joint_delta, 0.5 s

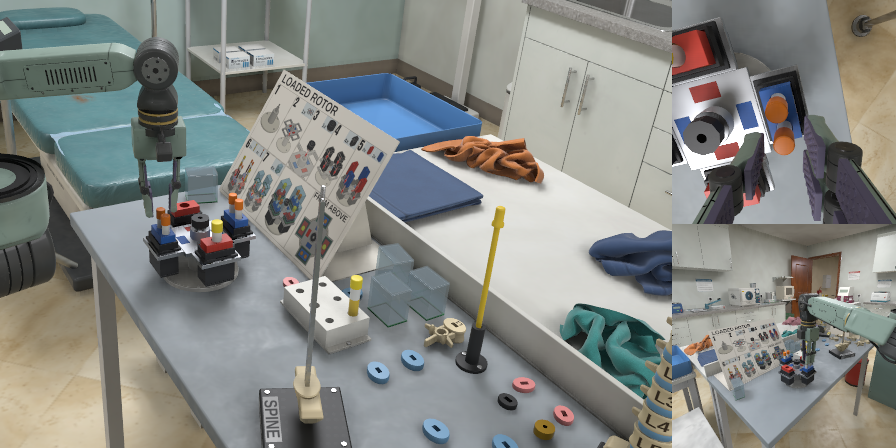R joints -106 103 73 122 71 97 81, 512 258 153, 0 1 -100, -98 19 0, 28. Torso joints 618. Base. Camera 165 -917 788, 45 75 -48, 88 -47 8

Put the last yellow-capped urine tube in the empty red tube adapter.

R608572469453427504418514 B500500500
